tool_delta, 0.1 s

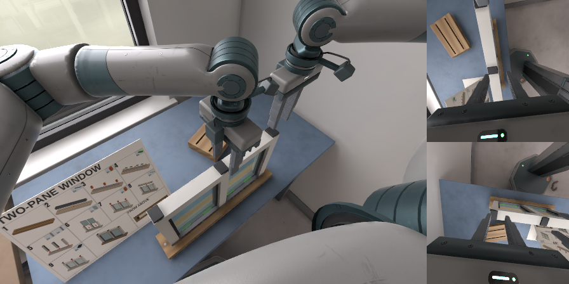R 180 430 387, 0 100 0, -79 0 -62, 40. L 29 444 263, 0 100 0, 62 0 -79, 50. Base. Head -23 54. Camera 808, 0 81 59, 100 0 0

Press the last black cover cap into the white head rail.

R501500500 L491534453500500500523 B500500500
